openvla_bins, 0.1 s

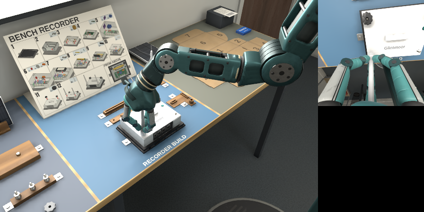R -48 61 845, -1 76 65, 99 -8 10, 8, tips 0 -12 152, 11 6 152, -10 6 152. Base. Camera 1486, 1 -76 -65

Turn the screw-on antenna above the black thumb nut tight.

127 128 128 128 128 128 17 128 126 128 129 129 128 127 129 128 128 128 128
